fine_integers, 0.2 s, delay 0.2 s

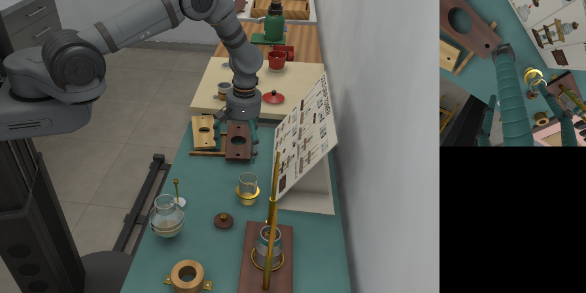R 561 15 864, -1 0 -100, 96 -29 -1, 128. Base. Camera 308 -861 1564, 16 78 -60, 98 -21 0
56138,1519,86391,-25220,-18677,188,12785,0,0,0

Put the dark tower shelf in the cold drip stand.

59383,10934,84038,-25092,-18903,38,12787,-6,-14,0
